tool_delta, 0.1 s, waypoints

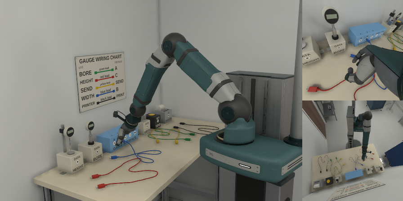R -188 525 1354, -43 86 -28, -12 25 96, 11, tips 18 28 106, 18 65 108, 7 44 74. Base. Camera 626, -1 22 98, 100 3 0

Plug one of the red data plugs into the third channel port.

R519442570496500464501t500500500i500500500m500500500 B500500500
